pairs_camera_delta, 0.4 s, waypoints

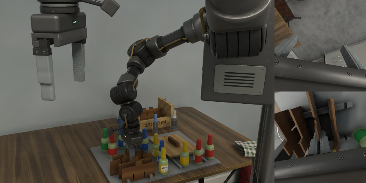R -24 277 1228, 0 96 30, -40 -27 87, 4. L -128 -15 530, 0 96 29, -23 29 -93, 110. Base. Camera 1441, 0 -96 -29

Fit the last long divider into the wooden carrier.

R: position x=+3 y=-101 z=-18 rotation rx=-0.1 ry=-0.2 rz=-0.2 grip=-4 | L: position x=+0 y=+0 z=+0 | base forward=+0 left=+0 turn_left=+0.0
